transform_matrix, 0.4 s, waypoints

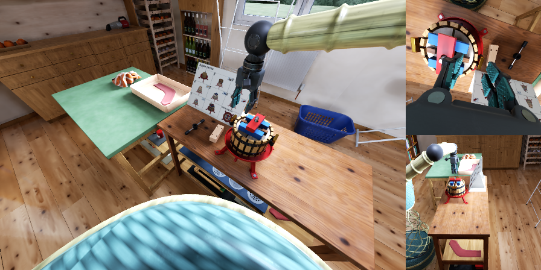R 617 116 1037, -1 0 -100, 20 98 0, 52. Camera 120 38 1374, 59 32 -74, 47 -88 0
matrix: -0.979 0.203 -0.005 0.617 0.203 0.979 0.005 0.116 0.006 0.003 -1.000 1.037; gripper: 0.052

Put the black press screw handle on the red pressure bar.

matrix: -0.976 0.216 -0.006 0.628 0.216 0.976 0.005 0.239 0.007 0.004 -1.000 0.954; gripper: 0.055
